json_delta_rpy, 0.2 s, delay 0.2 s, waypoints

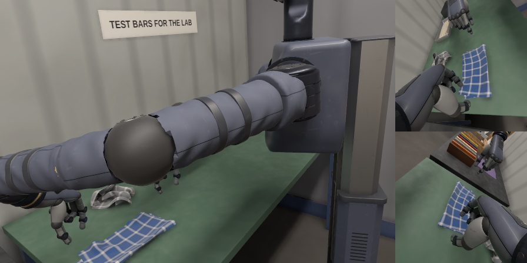R 416 112 119, -6 4 -100, 48 88 0, 30, tips 15 16 124, 15 78 125, 6 43 74, -10 40 66, -22 40 59. L 544 368 134, -7 0 -100, -2 100 0, 21, tips 15 -22 124, 15 -73 125, 6 -43 74, -10 -40 66, -21 -39 59. Base. Camera 83 809 530, 29 -90 -31, -96 -28 -9

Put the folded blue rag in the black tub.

{"right": {"position": {"x": 9.0, "y": 2.7, "z": -19.4}, "thumb": {"thumb_x": 0.1, "thumb_y": 1.0, "thumb_z": 0.2}, "index": {"index_x": 0.2, "index_y": -0.7, "index_z": 0.3}, "middle": {"middle_x": 0.0, "middle_y": -0.1, "middle_z": -0.3}, "ring": {"ring_x": 0.0, "ring_y": 0.0, "ring_z": -0.4}, "little": {"little_x": 0.7, "little_y": 0.1, "little_z": -0.6}}, "left": {"position": {"x": -0.5, "y": 0.0, "z": 0.3}, "thumb": {"thumb_x": -0.3, "thumb_y": -0.2, "thumb_z": -0.2}, "index": {"index_x": 0.4, "index_y": 1.0, "index_z": 0.4}, "middle": {"middle_x": -0.1, "middle_y": -0.2, "middle_z": -0.1}, "ring": {"ring_x": 0.0, "ring_y": 0.0, "ring_z": -0.1}, "little": {"little_x": 0.6, "little_y": 0.0, "little_z": -0.7}}, "base": {"forward": -0.8, "left": 0.0, "turn_left": 0.0}}
